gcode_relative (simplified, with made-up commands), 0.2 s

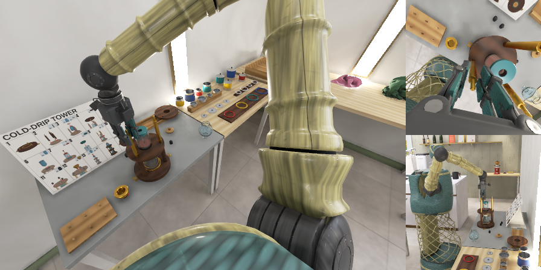R 603 -113 276, 0 0 -100, 37 -93 0, 25. Camera 114 -54 669, 56 -47 -68, -64 -77 0

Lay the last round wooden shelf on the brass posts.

G91 G1 X-0.2 Y0.0 Z17.5
